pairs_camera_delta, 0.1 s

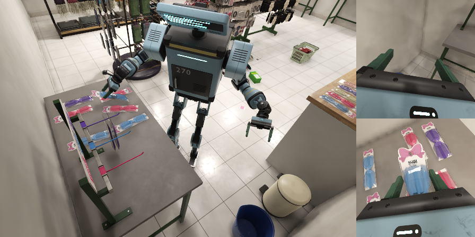R -505 -173 1292, -71 63 32, -36 -71 61, 68. L 462 107 1090, -36 84 -41, -90 -20 38, 110. Base. Camera 996, 5 -67 -74

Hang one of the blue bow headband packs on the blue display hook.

R: position x=+27 y=+27 z=-41 rotation rx=-2.2 ry=-4.9 rz=+3.0 grip=-2 | L: position x=+0 y=+0 z=+0
